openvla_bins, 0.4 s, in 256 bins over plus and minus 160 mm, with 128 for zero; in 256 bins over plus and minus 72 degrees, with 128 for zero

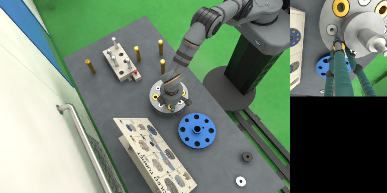R 136 50 1107, 11 42 90, -13 -89 43, 37. Base. Camera 1122, -11 -42 -90

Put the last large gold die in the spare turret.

128 129 129 128 128 128 103 128 128 128
